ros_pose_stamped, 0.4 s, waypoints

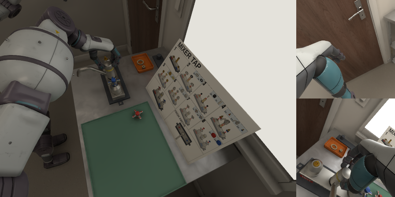R 724 -98 142, 1 1 -100, 100 1 1, 31, tips 18 32 153, 35 83 155, 9 84 154. L 706 475 204, 0 0 -100, -100 0 0, 119, tips 22 14 152, 30 -130 154, 6 -130 154. Base. Camera 691 -611 618, 23 47 -85, 91 -41 2
right_pose: {position: {x: 0.7238, y: -0.0978, z: 0.1422}, orientation: {x: 0.703, y: 0.711, z: 0.004, w: 0.000}}
right_gripper: {position: 0.0310}
right_thumb: {thumb_x: 0.0176, thumb_y: 0.0321, thumb_z: 0.1532}
right_index: {index_x: 0.0351, index_y: 0.0826, index_z: 0.1546}
right_middle: {middle_x: 0.0086, middle_y: 0.0845, middle_z: 0.1544}
left_pose: {position: {x: 0.7057, y: 0.4750, z: 0.2036}, orientation: {x: 0.707, y: -0.707, z: 0.000, w: 0.001}}
left_gripper: {position: 0.1190}
left_thumb: {thumb_x: 0.0215, thumb_y: 0.0137, thumb_z: 0.1519}
left_index: {index_x: 0.0299, index_y: -0.1297, index_z: 0.1536}
left_middle: {middle_x: 0.0058, middle_y: -0.1302, middle_z: 0.1545}
base: {forward: 0.0000, left: 0.0000, turn_left: 0.000}

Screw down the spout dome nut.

right_pose: {position: {x: 0.7230, y: -0.0973, z: 0.1509}, orientation: {x: 0.707, y: 0.707, z: 0.004, w: 0.001}}
right_gripper: {position: 0.0350}
right_thumb: {thumb_x: 0.0179, thumb_y: 0.0298, thumb_z: 0.1533}
right_index: {index_x: 0.0353, index_y: 0.0856, index_z: 0.1547}
right_middle: {middle_x: 0.0086, middle_y: 0.0877, middle_z: 0.1545}
left_pose: {position: {x: 0.7057, y: 0.4751, z: 0.2035}, orientation: {x: 0.707, y: -0.707, z: 0.000, w: 0.001}}
base: {forward: 0.0000, left: -0.0002, turn_left: 0.000}
